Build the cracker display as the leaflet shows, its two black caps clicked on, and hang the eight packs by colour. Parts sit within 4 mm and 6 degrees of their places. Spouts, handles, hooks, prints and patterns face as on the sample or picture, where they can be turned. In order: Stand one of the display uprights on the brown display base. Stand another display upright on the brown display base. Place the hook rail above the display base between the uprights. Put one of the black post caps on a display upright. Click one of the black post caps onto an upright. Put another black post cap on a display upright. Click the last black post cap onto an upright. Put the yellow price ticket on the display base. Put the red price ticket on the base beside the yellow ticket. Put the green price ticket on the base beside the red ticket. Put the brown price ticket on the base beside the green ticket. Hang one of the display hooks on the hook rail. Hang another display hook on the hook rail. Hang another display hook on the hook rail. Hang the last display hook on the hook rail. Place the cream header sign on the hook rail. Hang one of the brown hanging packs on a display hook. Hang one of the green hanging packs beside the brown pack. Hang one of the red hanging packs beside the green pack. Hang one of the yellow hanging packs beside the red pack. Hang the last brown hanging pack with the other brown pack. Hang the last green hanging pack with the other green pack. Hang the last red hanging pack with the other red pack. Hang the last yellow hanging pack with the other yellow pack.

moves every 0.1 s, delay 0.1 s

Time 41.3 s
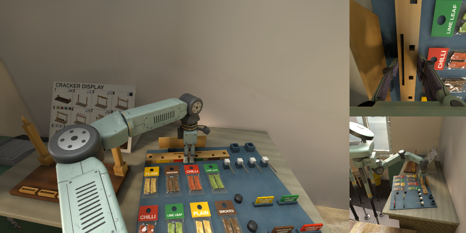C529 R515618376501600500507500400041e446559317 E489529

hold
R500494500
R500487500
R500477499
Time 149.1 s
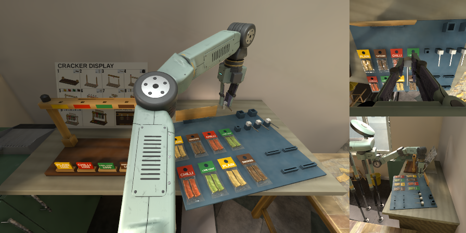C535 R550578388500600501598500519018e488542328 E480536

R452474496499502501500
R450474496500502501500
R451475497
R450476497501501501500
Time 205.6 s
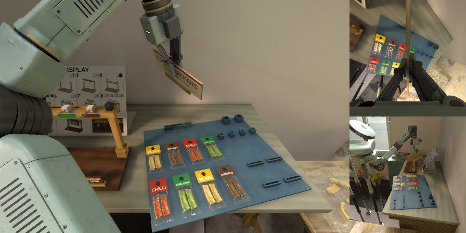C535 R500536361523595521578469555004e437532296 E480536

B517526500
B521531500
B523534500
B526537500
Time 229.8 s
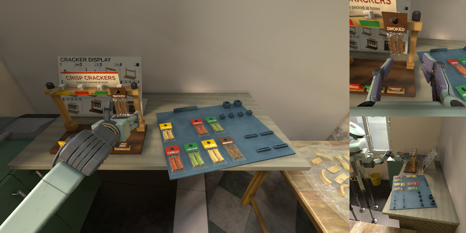C535 R457580359499539592600495503070e407606247 E480536

R521501489480499498500
R524501490480499498500
R528502490480499497500
R534504490480499497500
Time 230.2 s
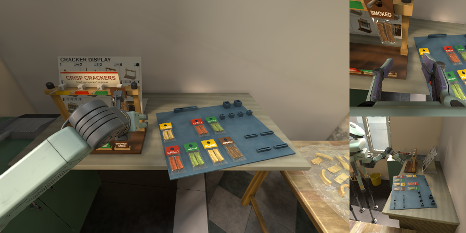C535 R466581355499564577600493507070e404585258 E480536

R539504491481498498500
R544504492481498499500
R547505493480498499500
R547507493480498499500
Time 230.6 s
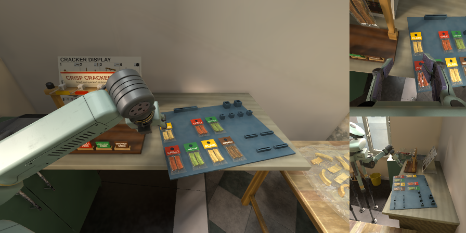C535 R482582351500583556599493511070e409567276 E480536

R548510493480497498500
R546514495481497498500
R545518496481498499500e535491545
R544524497480498499500e536498544
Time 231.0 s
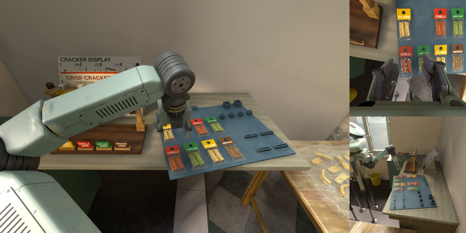C535 R502586348500595530598495517070e423554295 E480536

R540528498481498499500e533505539
R530529499486498499500e523511528
R519529499492499499500
R509523499
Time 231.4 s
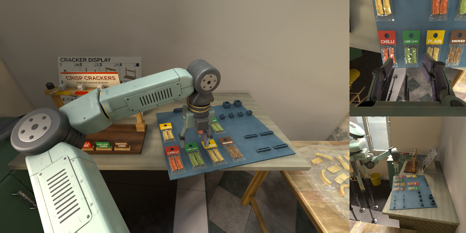C535 R518598347499600504598500521070e436556312 E480536

R503515499499500499500
R500508500
hold
hold
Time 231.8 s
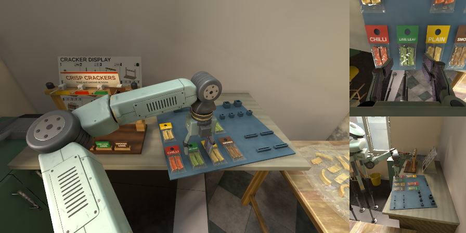C535 R521605347500600500598500522070e438559314 E480536

hold
hold
R500506500
R500513500500500501500
R499520501
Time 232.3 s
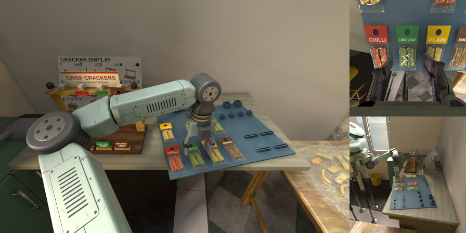C535 R521607347500600501598499521070e437560314 E480536

R500523501
R500520500
R500513500
R500507500
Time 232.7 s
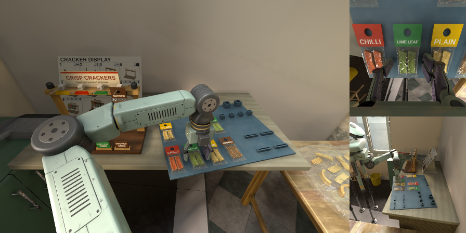C535 R521615347500600500598500521071e437563315 E480536

R500502500
hold
R500499500500500500485
R500500500
hold
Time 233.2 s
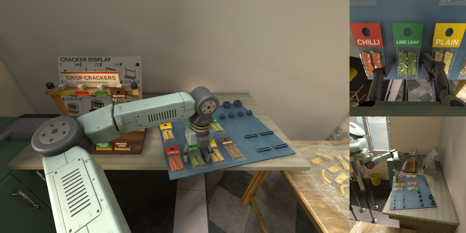C535 R521616347500600500598500521070e437564315 E480536

hold
hold
hold
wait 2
R500493500
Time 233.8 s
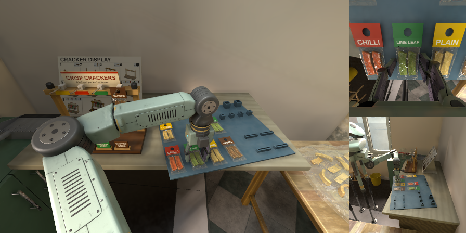C535 R521616347500600500598500521056e437564315 E480536

R500484500
R498474500501500500500
R494469500502500500500e498487494
R485468500505500500500e490489487
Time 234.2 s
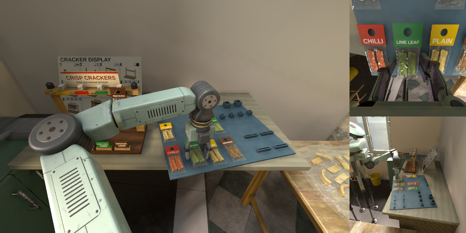C535 R520610347500600501598500521056e437561314 E480536

R474469500509501500500
R462472499513502501500
R453476499516502501500
R450479499517503501500
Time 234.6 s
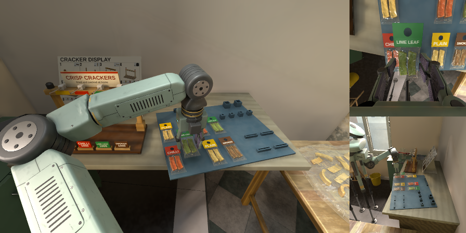C535 R510597347500599514598498520056e429556304 E480536

R449480500518503501500e464514449
R449482500518502501500e467522448
R448484500518502501500e470529446
R449487500518502502500
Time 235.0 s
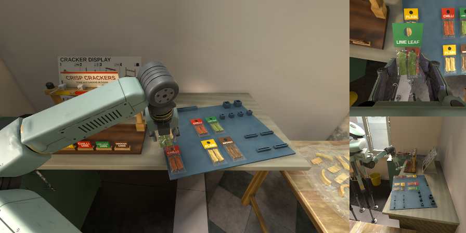C535 R489588347500592539599494515056e413562283 E480536

R450489501519502502500
R451491501519502502500
R451493501519502502500
R454493502518502502500
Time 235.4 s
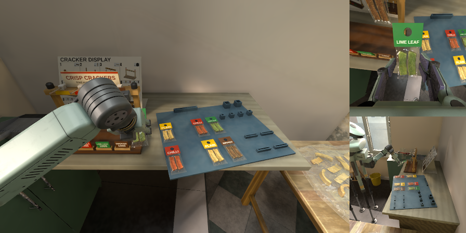C535 R467583347500578563599492510056e404578259 E480536

R458494503518501502500
R462494505519501503500
R467495507520501503500
R473496509519501502500
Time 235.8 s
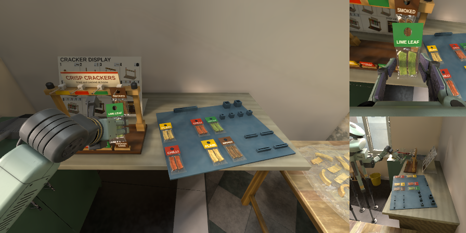C535 R449580348500558582600493505056e406600241 E480536

R477496510519501502500
R479496511519501503500
R480497511519500503500
R481497511519500503500
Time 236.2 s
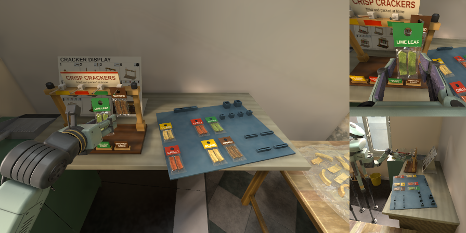C535 R438579352500533595600496501056e413621234 E480536

R481497512519501502500
R483497516517501502500
R486498520514500502500
R492499519508500501500
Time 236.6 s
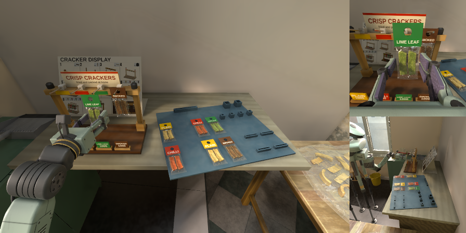C535 R430577358500507600600499500056e424638234 E480536

R497500514503500500500
R500499507501500500500
hold
R500500500
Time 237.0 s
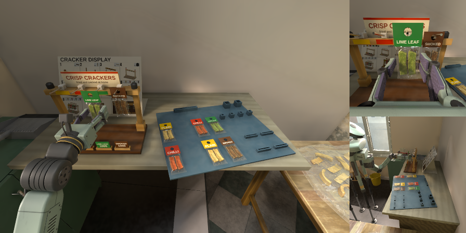C535 R428577364500499600600500500056e426641238 E480536

hold
hold
hold
R500501505
R499502509499499500500
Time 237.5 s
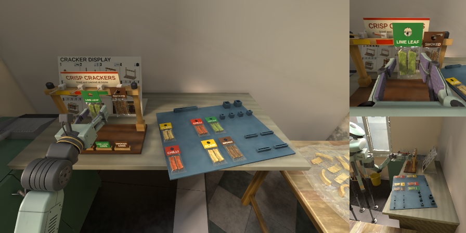C535 R428577364500499600600500500056e426641239 E480536

R500502513
R500501515
R500502516
R500502516
